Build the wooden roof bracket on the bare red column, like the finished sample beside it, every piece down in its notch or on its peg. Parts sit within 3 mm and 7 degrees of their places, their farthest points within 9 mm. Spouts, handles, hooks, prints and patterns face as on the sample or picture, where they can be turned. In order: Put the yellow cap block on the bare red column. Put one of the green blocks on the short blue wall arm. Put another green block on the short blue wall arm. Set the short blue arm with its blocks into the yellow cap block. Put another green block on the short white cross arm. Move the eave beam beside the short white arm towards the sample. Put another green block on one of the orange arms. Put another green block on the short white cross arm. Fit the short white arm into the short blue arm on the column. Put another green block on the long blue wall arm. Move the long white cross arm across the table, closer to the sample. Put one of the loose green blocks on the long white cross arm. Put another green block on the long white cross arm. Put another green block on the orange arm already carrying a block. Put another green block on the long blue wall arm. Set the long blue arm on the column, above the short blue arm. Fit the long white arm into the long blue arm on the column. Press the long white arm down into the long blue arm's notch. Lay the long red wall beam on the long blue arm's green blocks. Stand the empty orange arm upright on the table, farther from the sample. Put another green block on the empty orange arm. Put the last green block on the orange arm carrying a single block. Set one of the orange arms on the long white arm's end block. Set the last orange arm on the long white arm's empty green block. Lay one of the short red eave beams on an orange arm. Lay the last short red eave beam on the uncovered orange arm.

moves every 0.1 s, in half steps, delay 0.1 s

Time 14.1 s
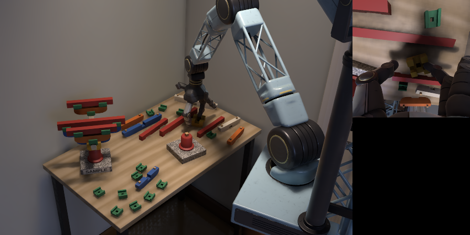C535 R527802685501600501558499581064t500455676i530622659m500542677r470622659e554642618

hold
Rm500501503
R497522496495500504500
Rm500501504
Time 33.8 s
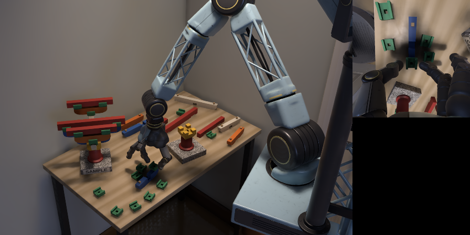C535 R483793594497600503417496556043t500466676i530608669m500532678r470609669e550627598

R463482386498520499500i500513490r500512491e454484437
R459498377498524499500i500510492e440492434
R461504377498524499500r500505496e438498433
R464510384497522501500e439504436
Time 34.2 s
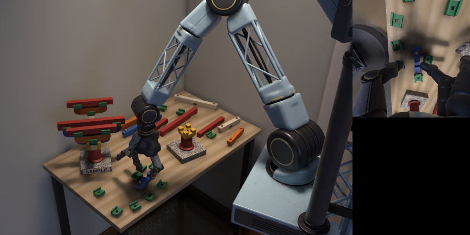C535 R475789570498600503427497568043t500466676i530623659m500532678r470623658e539625584

R466514394499522502500e441508440
R475522423499516502500i500501499
R486528454500508500500
R494524481498504499500
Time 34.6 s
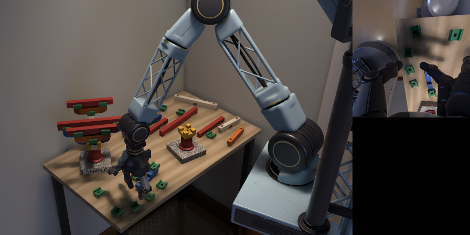C535 R469793550498600503437497577043t500466676i530624657m500532678r470624657e528628574

R497514494
R500506500499500502500
R502502501
hold
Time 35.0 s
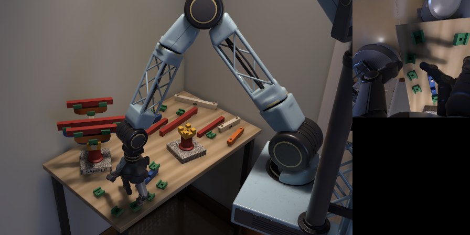C535 R469796549498600502438497578043t500466676i530625657m500532678r470624657e526629573

hold
hold
R500514500
R502530501
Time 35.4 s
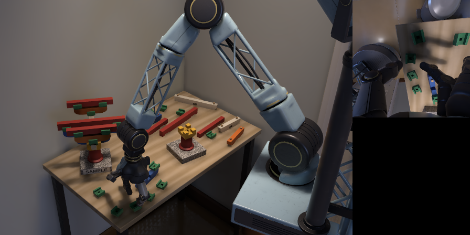C535 R469797549498600502438497578043t500466676i530625657m500532678r470625657e525629573

R500542500500498500500
R502544501
R503536499
R502524501
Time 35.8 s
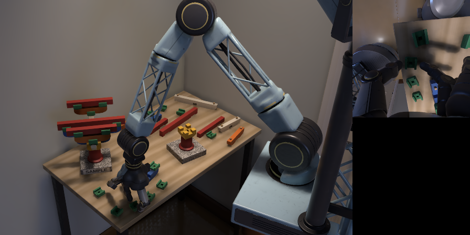C535 R469806549498600502437497577043t500466676i530625657m500532678r470625657e519634572

R500512500
hold
hold
hold
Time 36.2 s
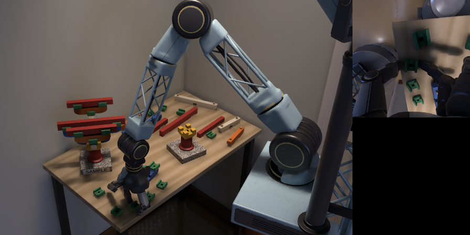C535 R469807549498600502437497577043t500466676i530625657m500532678r470625657e518635571

Rt500502500m500499500
R500498500t500505500m500495500
Rt500508500m500492500
Rt500500501m500489500
Rt500504499i500499501m500495499r500499501
R499498502t500512496i500494505m500486495r500495504
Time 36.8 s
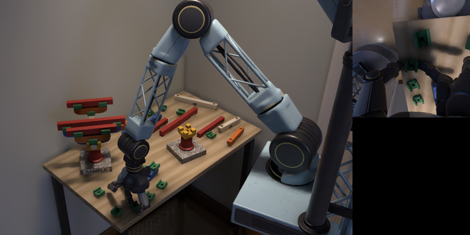C535 R469807548498600502437497577033t500468677i530625657m500524678r470624657e518635571

R501486503t500520493i500493506m500478490r500493506
R500470509t500522492i500492506m500477489r500493506e526484516
R503454533500492500500i500492506m500476489r500492506e546478538
R508448558500484500500t500523492i500492506m500472487r500492506
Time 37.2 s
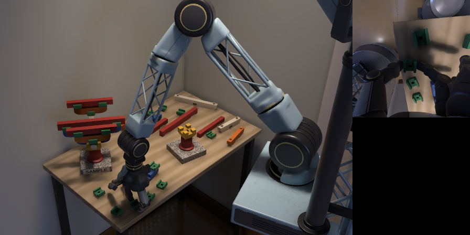C535 R469803550498600502436497577027t500471675i530617663m500521676r470618663e523632575

R512450581500478500500t500520494i500492505m500474490r500492506e563470543
R513456595498472499500t500522493i500492505m500471488r500492505e558470526
R511466594498470499500i500492505m500471487r500492505e550476522
R510474589500472500500i500492505
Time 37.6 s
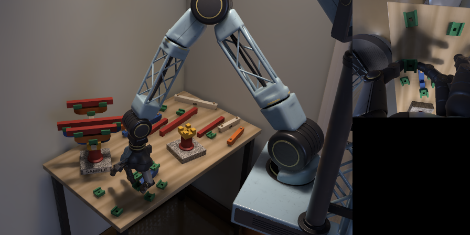C535 R471793568497600502423497564026t500472675i530608669m500522677r470608670e536626582

R508492565500478500500i500492505r500494503
R505512539500488500500i500492504
R501518514501494498500m500470486r500495502
R500514504t500517494i500496502m500474489r500495502
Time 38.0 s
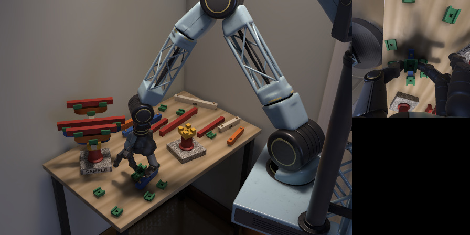C535 R473793580497600501415497553026t500472675i530598675m500522677r470601674e539628588

R502506501t500511497i500495502m500483494r500494503
Rt500508498m500487496r500494503
Ri500498501r500496502
hold
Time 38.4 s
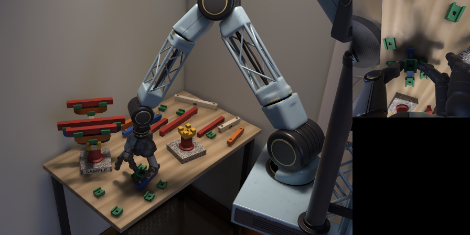C535 R473794580498600501415497553027t500472676i530593677m500522677r470594677e538628588

Rt500509497
hold
Ri500501499r500501499
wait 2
R493506492501500503500
R489512483501498503500
R487514482
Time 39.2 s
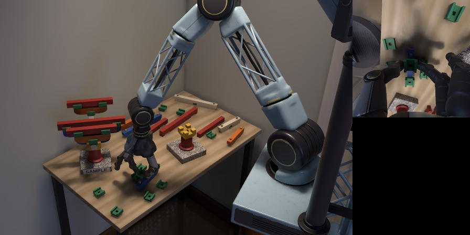C535 R472795579497600502415496553028t500472676i530594676m500522677r470594676e536628587

R490512488
R497510494
R499510497
R500510500
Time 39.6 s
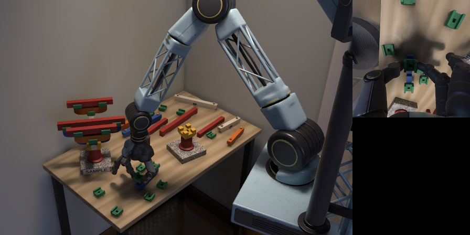C535 R470797576497600502415496552028t500472676i530595676m500522677r470594676e533630586

R500512500
R502514501
R502514501
R501512503t500511497m500483493
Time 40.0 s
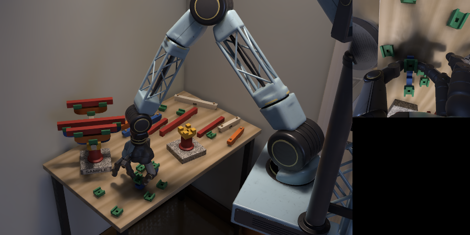C535 R470800576497600502415496552027t500472676i530595676m500522677r470594676e531631586

R501510503t500513496m500479492
Rt500516495m500476490
Rt500518494m500474488
R502500501t500520493m500471487
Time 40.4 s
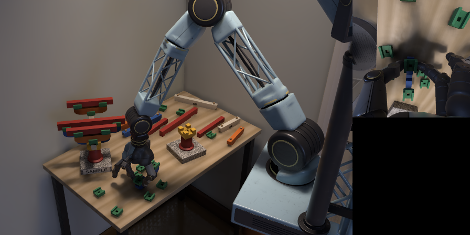C535 R470801577497600502415496552027t500472676i530595676m500522677r470594676e531632586

R500496500t500521493m500470486
R500496500
Rt500516495i500499501m500477490r500499501
Rt500510498i500497501m500485495r500497501
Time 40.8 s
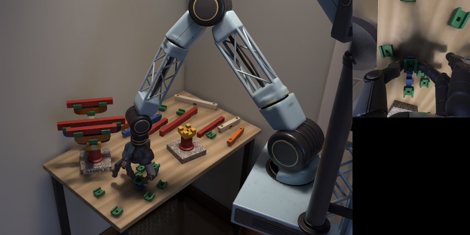C535 R470800577497600502415496552027t500472676i530594676m500522676r470594676e531632586

Rt500508498i500498501m500487495r500498501
Ri500499500r500499500
Ri500501500r500502499
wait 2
R500498500t500505499m500493498
Rt500499500i500499500m500499500r500499500
Rm500501500
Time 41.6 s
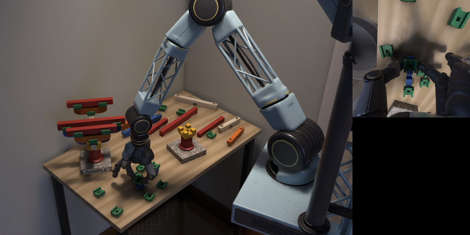C535 R470800577497600502415496552028t500471676i530593677m500523677r470594676e531631586

Rt500499500
Rt500499500m500501500
R499496502i500502499m500501500r500502499
R501486503t500495500i500504498m500505500r500504499
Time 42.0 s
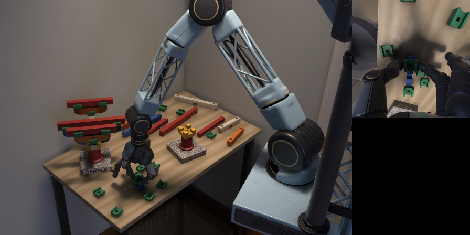C535 R470800577497600502415496552032t500469676i530593677m500525677r470593676e531631586

R502474501500498500500t500492499i500518491m500510500r500517492
R504470502500486500500t500490500i500520489m500513501r500518490
R503472506500474500500t500489500i500517490m500514501r500519488
R509478514498458499500t500488500i500515489m500513501r500517488e537500537
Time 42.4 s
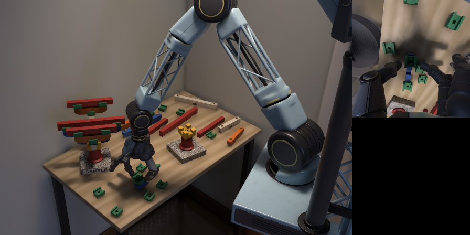C535 R471794578496600502410496543053t500460676i530611667m500537678r470611667e536628587

R509482514498446499500t500488500i500512491m500513500r500513491e537506549
R510486515499438497500t500487500i500509493m500512500e535510550
R510488515499436497500t500487500i500505496m500512500r500503497e532512546
R510490515499436497500t500487500m500512500e532514546
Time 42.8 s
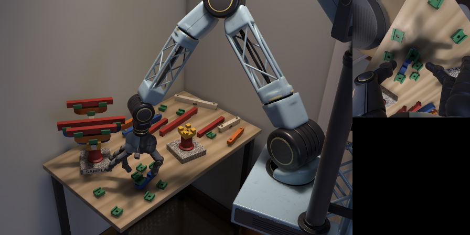C535 R473791580497600500400497501082t500446676i530623658m500551678r470624658e544630597

R510490515499436497500t500487500m500512500r500501499e531516544
R510492515499436497500t500487500m500512500e528516542
R510494515500436500500t500487500m500512500e527518539
R509496514500436500500t500487500m500512500e525518538
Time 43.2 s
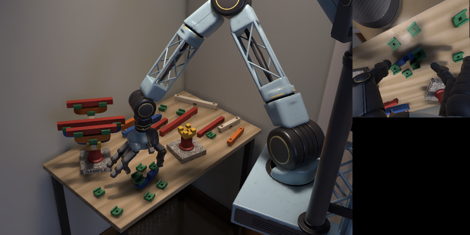C535 R475789584499600499411498454111t500432676i530624657m500566678r470625657e550633606

R510500512501436498500t500488500m500512500e522522536
R508502511501442498500m500511500
R506506510501450498500t500492500m500509500
R505514507500466500500t500492499
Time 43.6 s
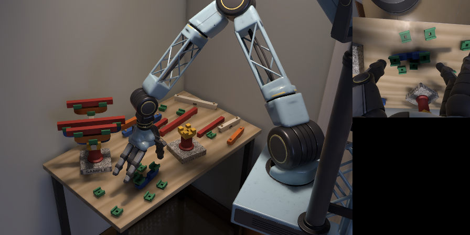C535 R477789586500600500439500421136t500420677i530624657m500580679r470625657e554638613

R503520504500482500500
R502516501500492500500t500498500
R500510500
hold
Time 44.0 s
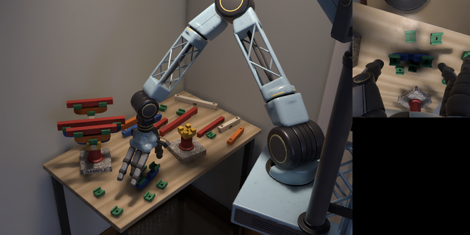C535 R477793587500600500447500415144t500416676i530624657m500582678r470625657e553640615

R500502500
hold
hold
hold
R500514500500502500500
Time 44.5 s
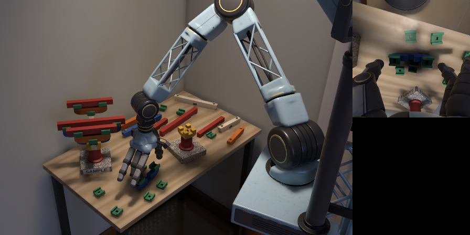C535 R477793587500600500446500416143t500416676i530624657m500582678r470625657e553640615

R499530502
R499542502500502500500
R501544503e477526510
R502536501e481522510
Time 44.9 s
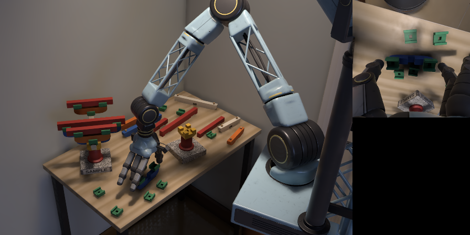C535 R477801587500600499445500416143t500416676i530624657m500582678r470625657e548645616

R500524500e486514504
R501512498e493506501
R500504500e497502501
Re500498500
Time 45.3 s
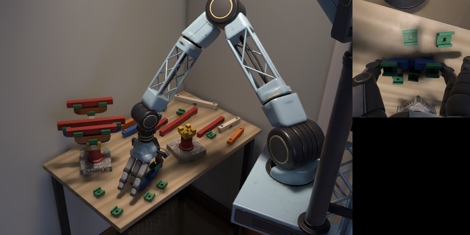C535 R477804587500600500445500416143t500416676i530624657m500582678r470625657e546647617

hold
Rt500502500m500499500
R500500500t500505500m500496500
R500502500t500509500m500492500
Rt500510499m500490499
Rt500503500m500499500
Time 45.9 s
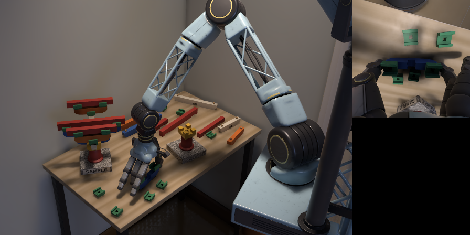C535 R477804587500600500445500416131t500422676i530624657m500577679r470625657e546647617

Rt500506502i500496503m500486503r500496503
R500498500t500515504i500493506m500470504r500493506
R501486498t500522503i500493506m500461502r500493506
R505468498i500492506m500465502r500492506
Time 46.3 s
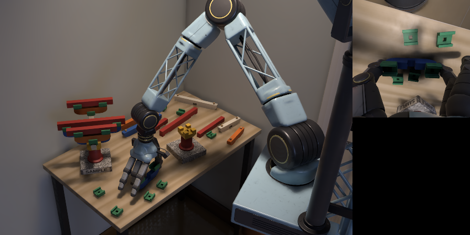C535 R477804587500600500445500416128t500423677i530620661m500574679r470620661e547646616

R521442500t500526502i500492506m500463500r500492506
R541422504500504500500i500492506r500492506e572442484
R565420518500510500500i500492505m500462500r500492505e594436484
R581430536500514500500t500524502i500492505r500492505
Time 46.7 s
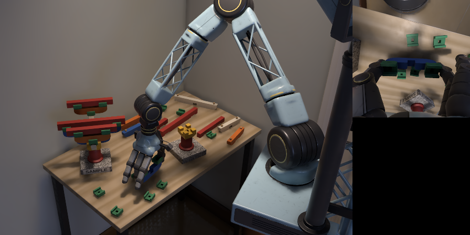C535 R483791588499600500444500417127t500424677i530611668m500574679r470611668e561634613

R585442554498516499500i500493504r500492505
R581448565498518499500i500492504r500492505
R577454577498520499500e600468490
R573458584499520497500i500494503r500496502e595476491
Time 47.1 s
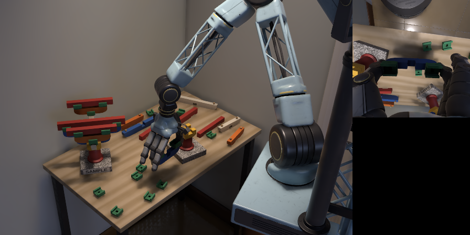C535 R501778600499600500434499425127t500424677i530601673m500574679r470602674e583624609

R567462592499522497500i500494503e584484490
R559462602501524498500e574490492
R548470602501522498500i500497501r500499500
R529480599500520500500
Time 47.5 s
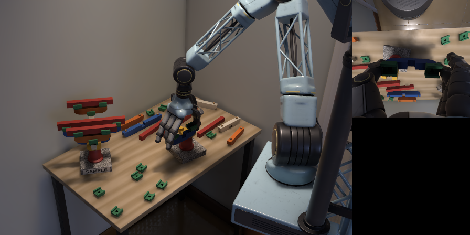C535 R515770620499600500422499437127t500424677i530595676m500574679r470599675e600622608

R511496578500514500500r500498501
R499508554501508498500r500497501
R494514528
R493512510
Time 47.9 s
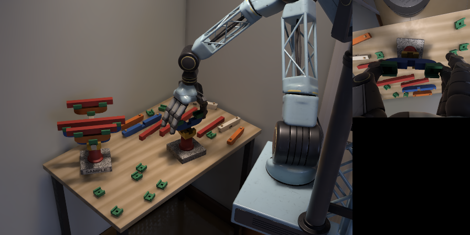C535 R517770635500600499417499444127t500424677i530594676m500574679r470596676e601625612

hold
hold
R500500500
hold
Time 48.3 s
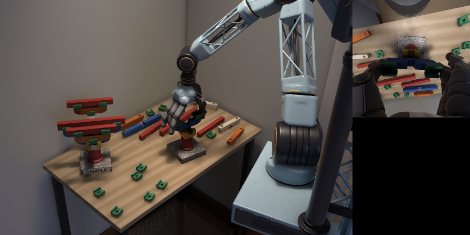C535 R516771636500600500417500444127t500424677i530594676m500574679r470595676e600626612

hold
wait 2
R500504500502502501500
R502506501504504500500
R502506501
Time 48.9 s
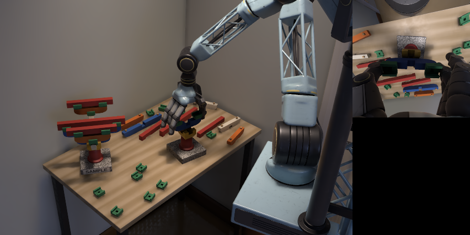C535 R516772636500600501416500445127t500424677i530594676m500574679r470595676e599625612

R500506500
R500508500
R500506500
R500506500
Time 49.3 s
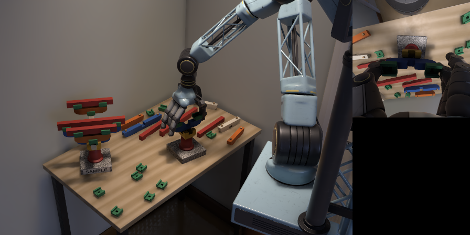C535 R516773636500600502416501446127t500424677i530594676m500574679r470595676e599625612

R500508500
hold
hold
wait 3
R500504500495500497500
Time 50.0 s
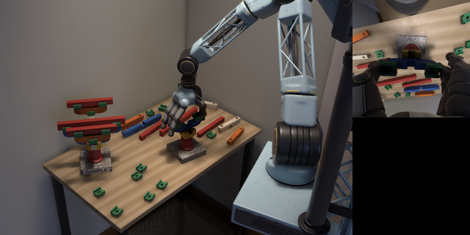C535 R516773636499600502416500446127t500423677i530594676m500573679r470595676e599625612

R499500502489500494500
R499498502
hold
hold
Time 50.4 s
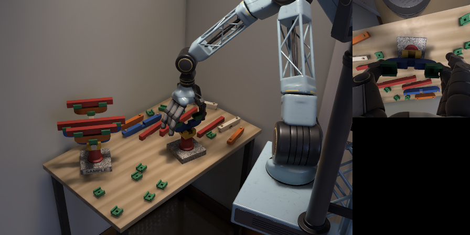C535 R516773636502600497416500445127t500423677i530594676m500573679r470595676e599628615

hold
R500502500
R501504498
R500506500
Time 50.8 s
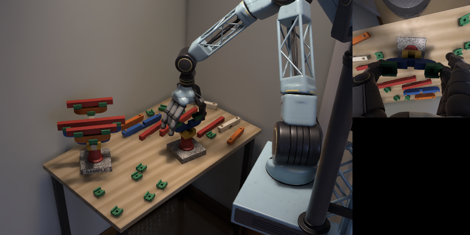C535 R516773636502600497416500445127t500423677i530594676m500573679r470595676e599628615

R500504500
R500502500
hold
hold
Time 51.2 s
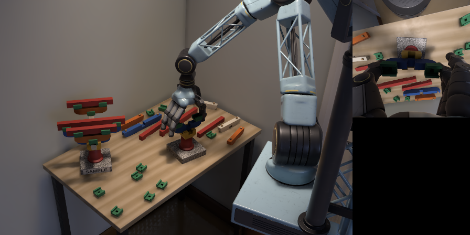C535 R516774636502600497416500446127t500423677i530594676m500573679r470595676e599628615

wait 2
R501504498504500502500e503500499
R502508496507498504500
R501510498
R500508500
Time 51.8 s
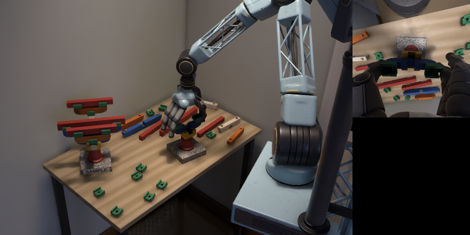C535 R517775636500600500417500445127t500423677i530594676m500573679r470595676e599628615

R500506500
hold
hold
hold
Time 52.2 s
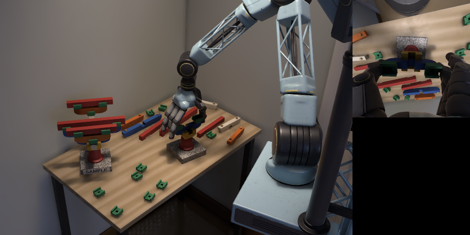C535 R516776636500600500417500445127t500423677i530594676m500573679r470595676e598628615

hold
Rt500513502m500481502
Rt500499500m500500501
Rm500501500
hold
Rt500499500m500499500
R500496500m500500501
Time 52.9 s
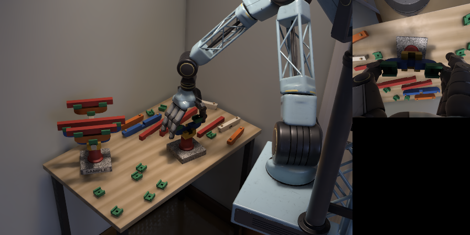C535 R516776636500600500417500445132t500421676i530594676m500576679r470595676e598628615

R500486500t500498501m500502501
R499470497t500498501
R497448494i500504498m500502500r500504498
R490432485t500499500i500515492m500503499r500516492
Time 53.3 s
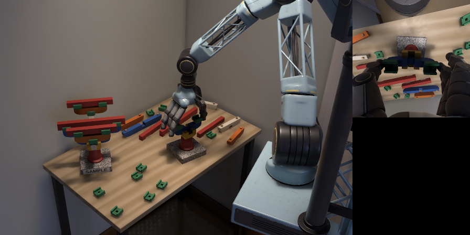C535 R516770635500600500417500445136t500419677i530595676m500578679r470595676e600625611

R475442462t500499499i500520489r500517491e501470464
R459464440t500498499i500520488r500516490e481478472
R445490419i500516489m500502499r500513490e458486480
R439506406i500511492r500513490e442492485
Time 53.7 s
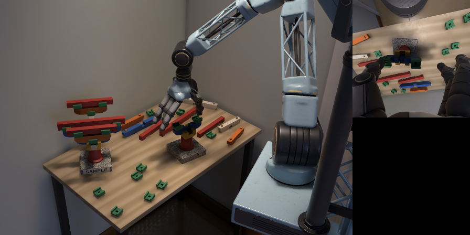C535 R508762623500600500417500445140t500417676i530618663m500581678r470614665e596619604

R443520411e439500495
R452528427i500503497r500505495e444506502
R470530455i500502498e457512509
R484530478i500503497r500501499e473512513
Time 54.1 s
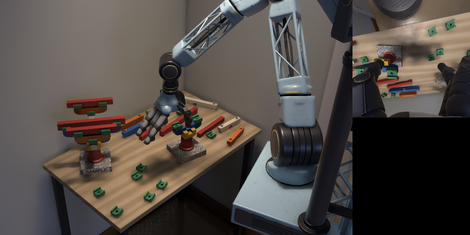C535 R498767608501600501417501445142t500417676i530622660m500582678r470621660e584620604

R496522491r500505496
R499512497r500505496
hold
hold
